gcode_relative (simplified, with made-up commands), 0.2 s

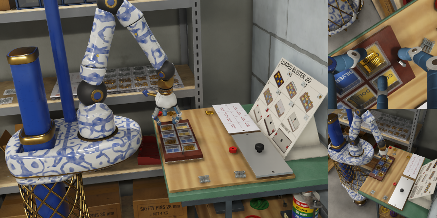R 342 103 73, -1 31 -95, 86 48 15, 56, tips 0 -36 147, 31 18 146, -31 18 147. Base. Camera 195 -1430 766, 8 92 -39, 99 -12 -6

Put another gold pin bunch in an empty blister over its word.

G91 G1 X11.9 Y8.4 Z13.8 A-1.1 B0.0 C5.3 S55.4
